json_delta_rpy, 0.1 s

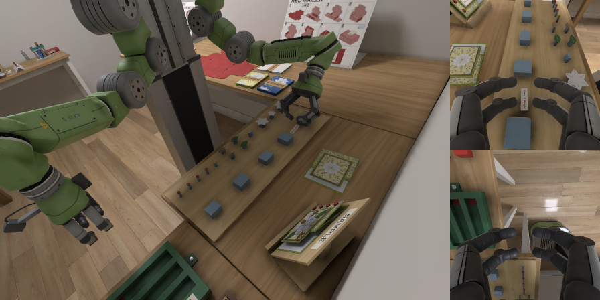R 299 -514 910, 0 3 -100, -100 -1 0, 22, tips 18 -19 131, 18 19 130, -18 19 131, -18 -19 130. L 415 105 853, 2 -73 -68, -100 -4 1, 24, tips 19 20 131, 18 -20 131, -18 -20 130, -18 20 131. Base. Camera 731 -429 1312, -60 43 -67, 70 69 -18

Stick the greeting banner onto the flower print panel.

{"right": {"grip": 0.17}, "left": {"position": {"x": -0.1, "y": 0.9, "z": -2.3}, "rotation": {"roll": 4.2, "pitch": 0.4, "yaw": -0.2}}}
